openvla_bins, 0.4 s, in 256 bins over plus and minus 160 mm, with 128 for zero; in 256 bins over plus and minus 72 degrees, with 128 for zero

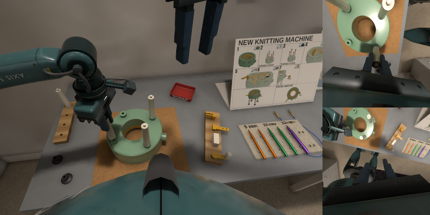R 53 -92 250, 2 67 74, 83 -42 36, 38. L -157 46 452, -1 67 74, -18 73 -66, 19. Base. Head 0 49. Camera 551, 0 -66 -75

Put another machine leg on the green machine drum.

128 128 128 128 128 128 88 128 131 132 128 129 127 24 128 128 128 128 128
